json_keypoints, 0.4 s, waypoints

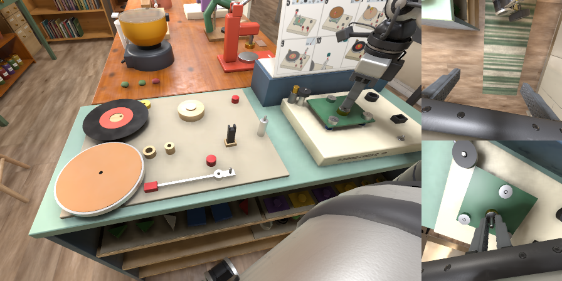R 259 -546 98, 0 0 -100, 28 -96 0, 14. L 290 350 211, 0 0 -100, -87 50 0, 110. Base. Head -32 48. Camera 107 -42 389, 57 -35 -74, -53 -85 0
{"right": {"points": [259.0, -546.2, 218.4, 253.9, -530.2, 98.4, 263.4, -562.3, 98.4]}, "left": {"points": [289.9, 350.1, 330.7, 233.8, 382.7, 210.6, 346.4, 317.6, 210.7]}, "base": [0.0, 0.0, 0.000], "head": [-0.558, 0.836]}

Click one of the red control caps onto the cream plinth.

{"right": {"points": [288.3, -508.8, 268.8, 284.9, -484.9, 148.8, 295.9, -531.9, 148.8]}, "left": {"points": [289.9, 350.1, 330.6, 233.9, 382.8, 210.6, 346.4, 317.7, 210.7]}, "head": [-0.555, 0.836]}
